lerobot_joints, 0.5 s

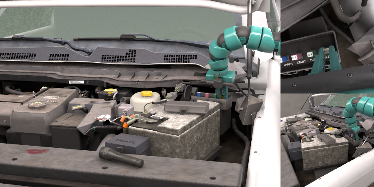R joints 44 35 -23 0 -13 -36 105, 729 -409 1135, -12 -39 -91, -95 30 -1, 11. Torso joints 772. Camera 719 1493 1657, 18 -95 -26, -98 -18 -3
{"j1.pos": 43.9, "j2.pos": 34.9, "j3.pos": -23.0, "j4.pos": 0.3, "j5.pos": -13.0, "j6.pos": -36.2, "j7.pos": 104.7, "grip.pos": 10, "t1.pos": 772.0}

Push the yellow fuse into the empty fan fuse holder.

{"j1.pos": 44.2, "j2.pos": 34.9, "j3.pos": -23.1, "j4.pos": 0.6, "j5.pos": -12.6, "j6.pos": -36.4, "j7.pos": 104.6, "grip.pos": 0, "t1.pos": 770.9}
